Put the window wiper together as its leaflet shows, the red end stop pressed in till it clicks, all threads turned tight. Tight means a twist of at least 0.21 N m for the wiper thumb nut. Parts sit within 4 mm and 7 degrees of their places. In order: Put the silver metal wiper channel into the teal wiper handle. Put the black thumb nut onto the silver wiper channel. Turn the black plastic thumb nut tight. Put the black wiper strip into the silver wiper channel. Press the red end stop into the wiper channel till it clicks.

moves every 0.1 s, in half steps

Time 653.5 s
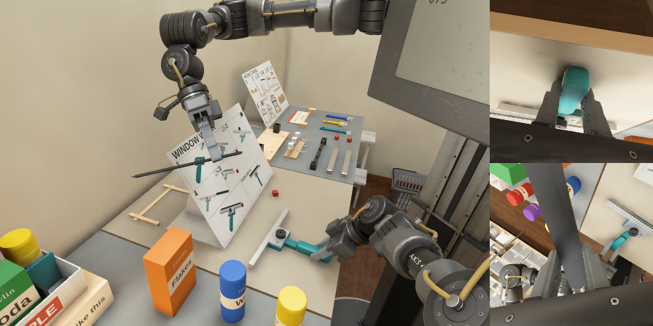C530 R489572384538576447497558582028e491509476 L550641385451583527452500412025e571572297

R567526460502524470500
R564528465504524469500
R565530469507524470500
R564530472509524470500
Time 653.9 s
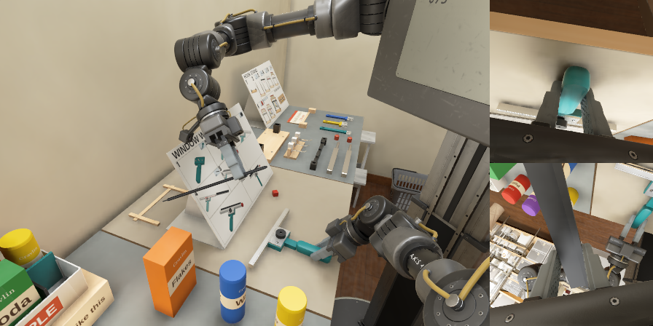C530 R502578377544569443523552582028e493520475 L550641385451583527452500412025e571572297

R562532477511524471500
R560534484514526472500
R560536490514524474500
R558538497516524473500
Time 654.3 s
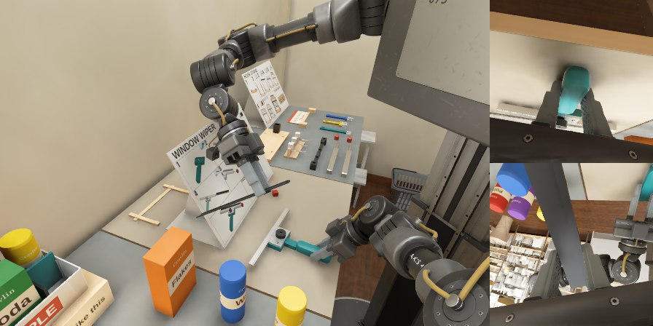C530 R515586373548565441547538580028e495529474 L550641385451583527452500412025e571572297

R555536500519526475500
R551536508520526478500
R548538515521524480500
R546540522523526481500
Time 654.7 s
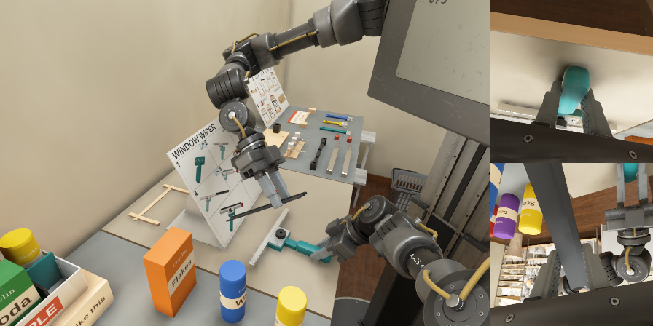C530 R525593375548566442565518574028e499536476 L550641385451583527452500412025e571572297

R543538527524526483500
R539538533527526486500
R535538539528528488500
R532538544526528491500
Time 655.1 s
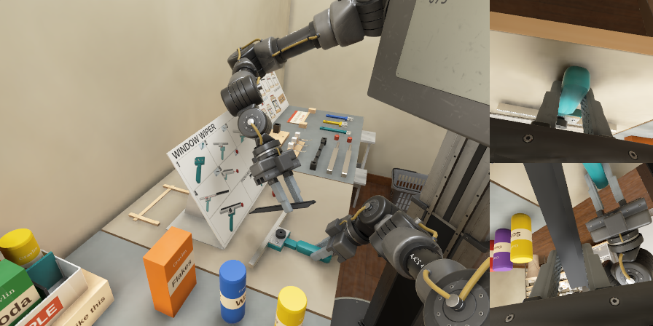C530 R533601382543572446580498561028e503541480 L550641385451583527452500412025e571572297

R531536548526528491500
R528536552527528493500
R525536555528528495500
R521536556527530497500e516500528
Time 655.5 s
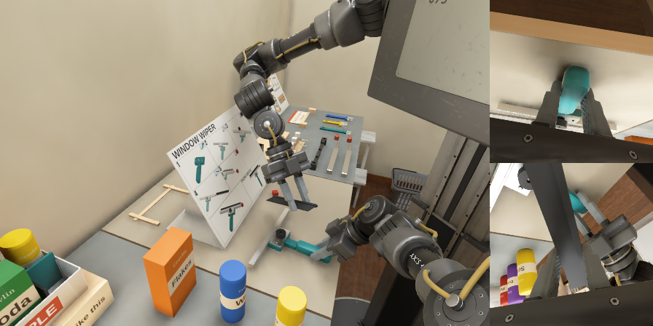C530 R538609393536580452590484542028e507543486 L550641385451583527453500412025e571572297

R520536559525530500500e516500528
R519536561526530502500
R518534564526530502500
R516534566525530504500
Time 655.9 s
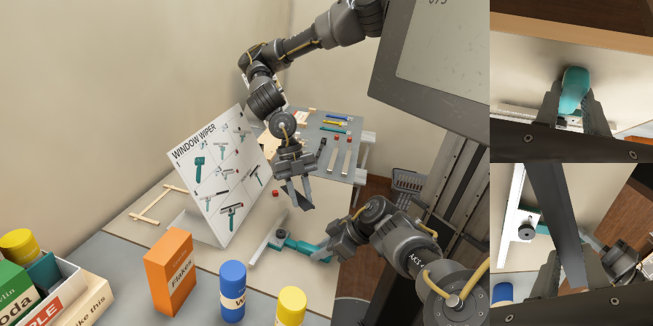C530 R542616405526588460596479518028e511543491 L550641385451583527453500412025e571572297

R512534566523530507500
R511536568523532507500
R510536571523532507500
R510536573522532509500
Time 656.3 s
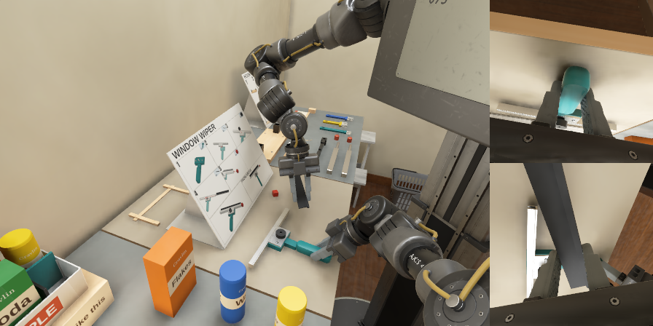C530 R544622418516594469598482496028e516544498 L550641385451583527452500412025e571572297

R508538571521532512500
R506538572519534512500
R503538571520532514500
R503540569518530515500
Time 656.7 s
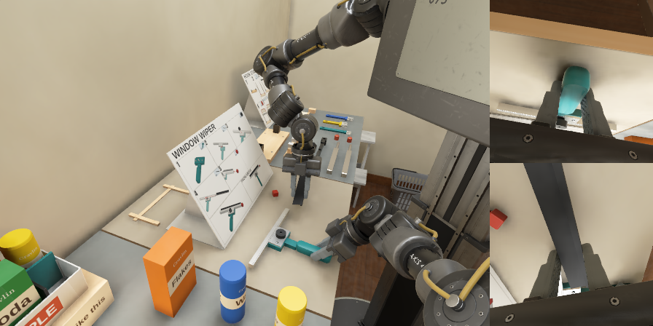C530 R546631434500598483595495469028e523545504 L550641385451583527453500412025e571572297

R499540559515526514500
R499538551511524513500
R496536537508518512500
R494534525507512508500e523506511
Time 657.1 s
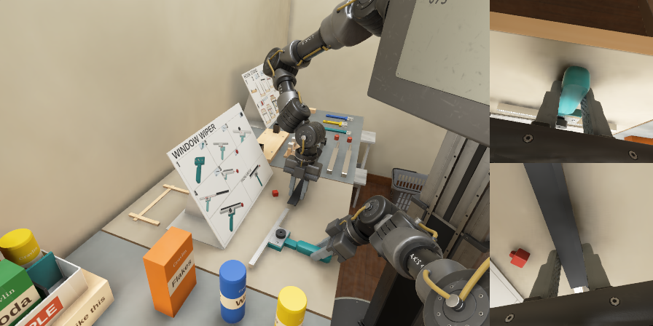C530 R546639444490599491589505455028e532547511 L550641385451583527452500412025e571572297

R493530511504508505500e511508501
R497518503
hold
R500500500
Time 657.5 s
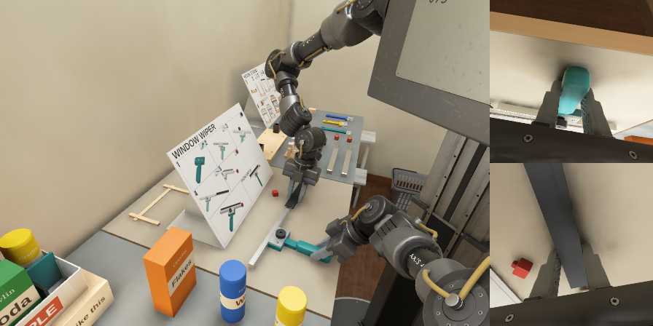C530 R545642444488599493588507453028e534548511 L550641385451583527453500412025e571572297

hold
hold
hold
hold
R497500499500504500500
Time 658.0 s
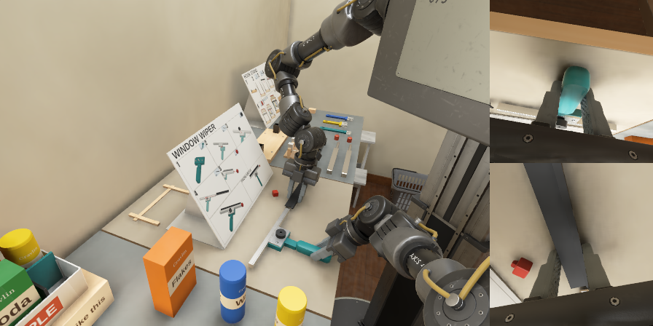C530 R545643444488599492588507453028e533548511 L550641385451583527452500412025e571572297

R494500500500506500500
R491498499
R490498497
R490500495
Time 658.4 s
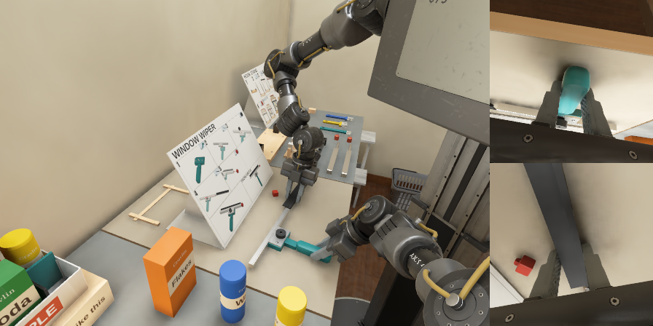C530 R543642444488599493587507451028e533548510 L550641385451583527452500412025e571572297

R492500494
R494500494
R496500493
R497500491
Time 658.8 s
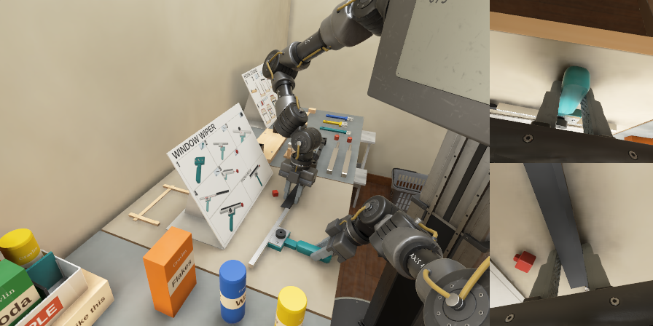C530 R542643443488599493587507451028e531548509 L550641385451583527452500412025e571572297

R497500491
R495500491
R494498489
R494498489
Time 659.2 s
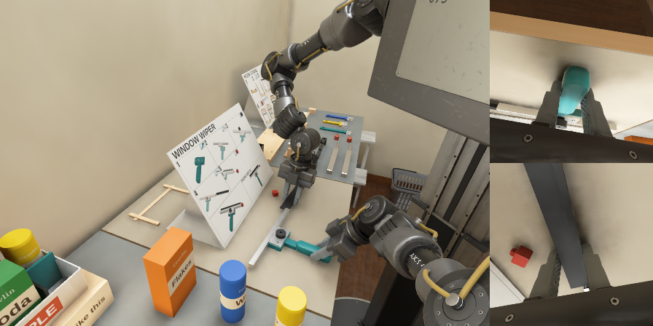C530 R541642441488599493587507451028e530549507 L550641385450583527453500412025e571572297

R494500489
R497500491
hold
hold
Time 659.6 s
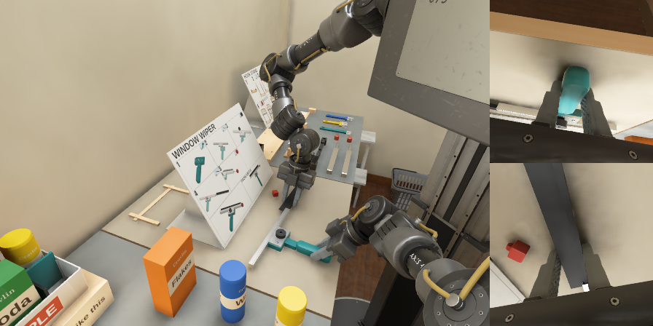C530 R540642439488599493587507451028e529550505 L550641385451583527452500412025e571572297

hold
R492500488
R486502477
R483502470
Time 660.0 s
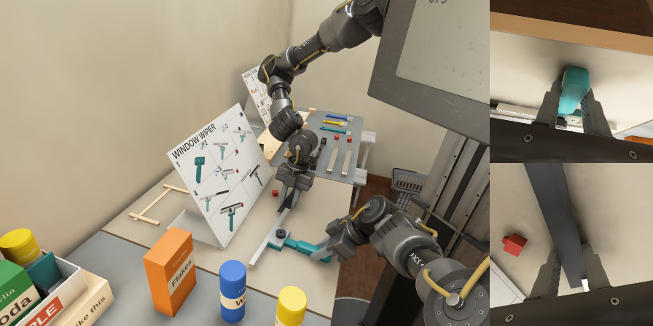C530 R538643436488599493587507451028e527552503 L550641385451583527453500412025e571572297

R483500470500500500518
R489500481
hold
hold
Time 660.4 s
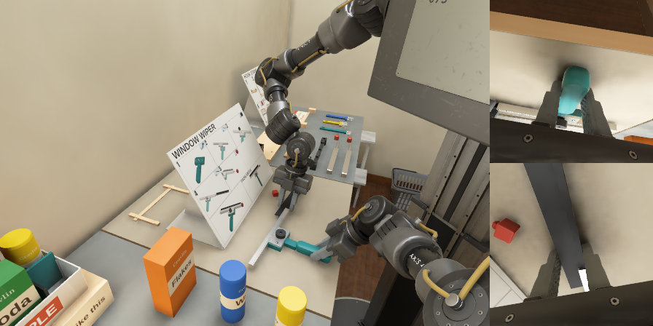C530 R536643433488599493587507451028e525553498 L550641385450583527453500412025e571572297

hold
hold
hold
hold
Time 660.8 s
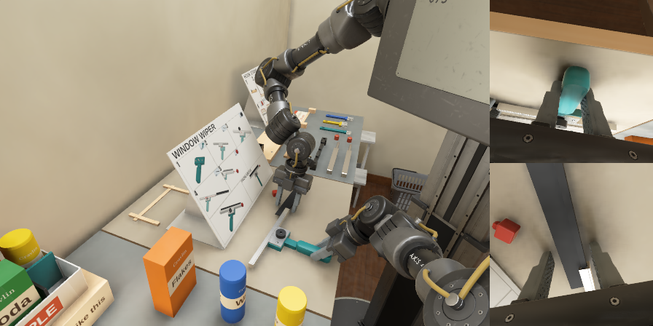C530 R536643433488599493587507451046e525553498 L550641385451583527452500412025e571572297

R504498505
R517498532503500497500
R533498560504500494500
R544498578504500492500
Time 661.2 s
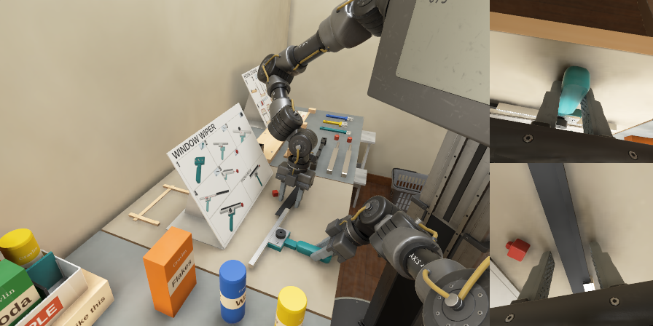C530 R541642441490599495587506451046e527551503 L550641385451583527452500412025e571572297

R545500582504498492500
R543500581504498494500
R543500581504500494500
R543500581504500492500
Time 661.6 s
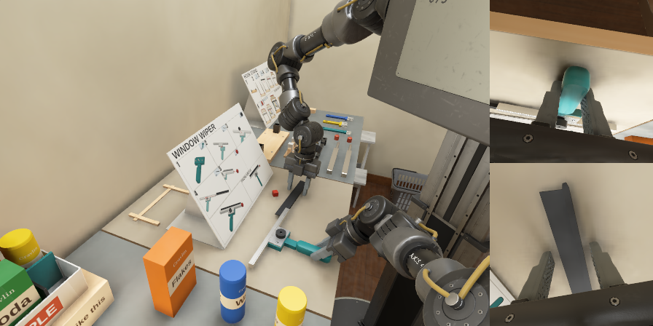C530 R550642458495600497587503451046e536542516 L550641385451583527452500412025e571572297

R543502581504500492496
R543502581504500494500
R543502576504500494500
R534500556
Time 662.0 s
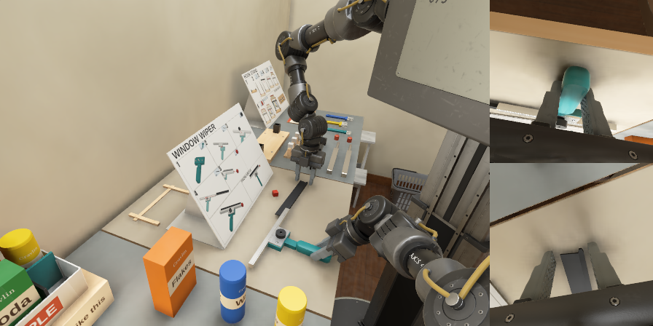C530 R559643473500600500587500451042e542533524 L550641385450583527453500412025e571572297

R524500534
R520500510
R523500492e499508498
R516498480
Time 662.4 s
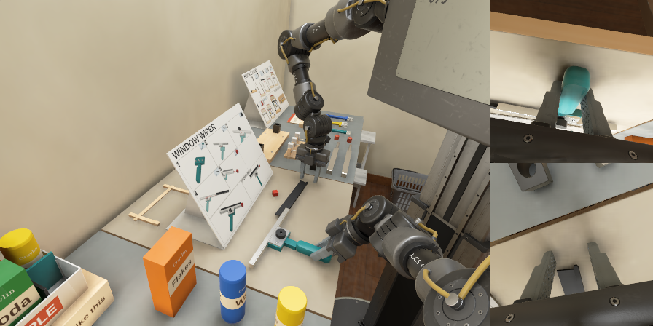C530 R563643475500600500587500452042e544532526 L550641385450583527452500412025e571572297

R504500469
R487500450
R468500431
R457500418
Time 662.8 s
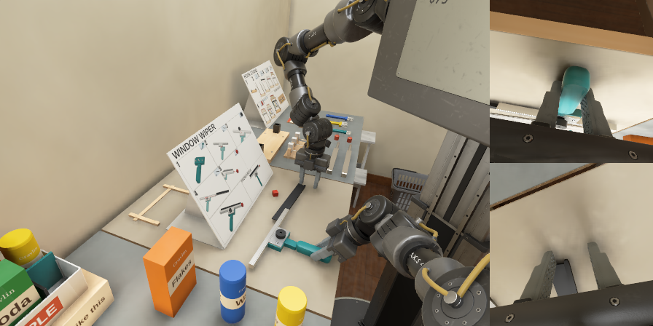C530 R560643464500600500587500451042e541538521 L550641385450583526453499412025e570572297

R454500416
R455500418
R456500420
R456500420
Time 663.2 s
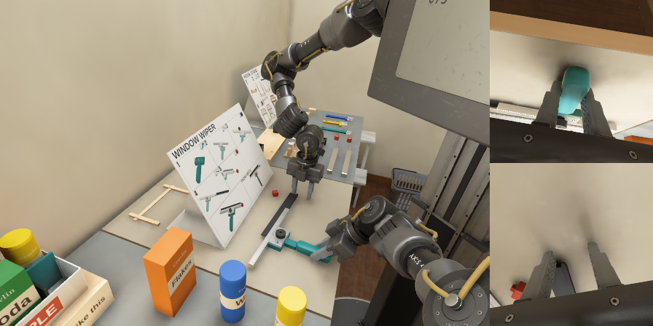C530 R552643450500600500587500451042e530549507 L550641385450583527453500412025e571572297

R456500422
R458500421
R459500423e451522413
R468500439e461512431
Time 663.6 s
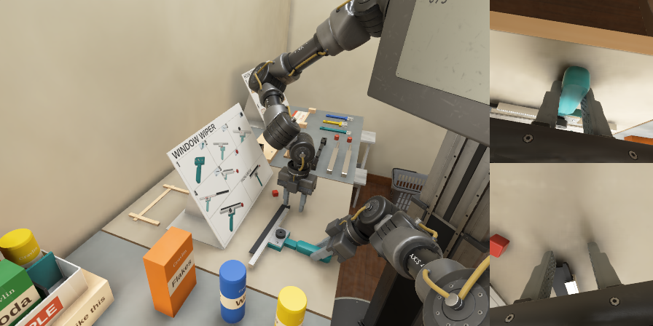C530 R541643432500600500587500451042e520556490 L550641385450583527453500412025e571572297

R479500457
R487502475
R492500482
hold
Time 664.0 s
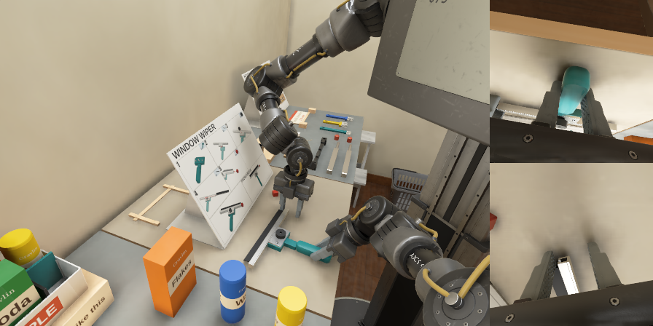C530 R539643427500600501587500451042e516557482 L550641385450583527453500412025e571572297

hold
hold
L500500500500500500540
R502492506 L500500500500500500540
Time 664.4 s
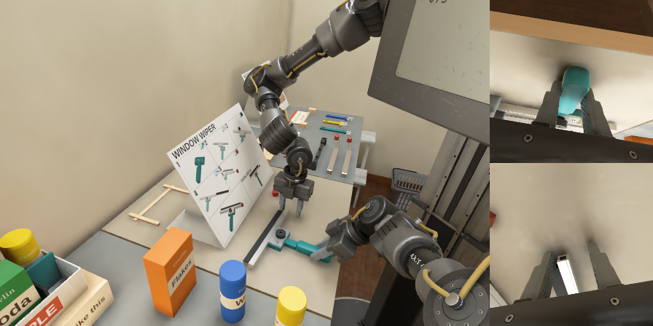C530 R539643427500600501587500451042e516557482 L550641385450582527453500412025e571572297

R506480511e486484507 L500500500500500500540
R506472513e475474500 L500500500500500500540
R503468509500498500488e468468492 L500500500500500500540
R498462505498486501500e465460491 L491498505500500500540
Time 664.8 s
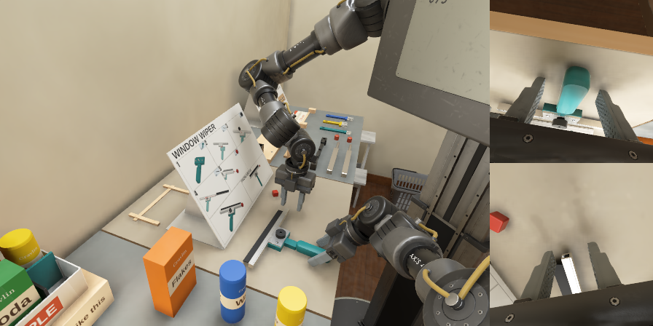C530 R540637429500600500588500453037e512553482 L550642386450583527453500412066e571572297

R491458505497474499500e467456497 L480498509
R487468506497466499500e477462508 L469500515
R486482507496462501500e492474520 L464500519
R486494507496462501500 L457498523
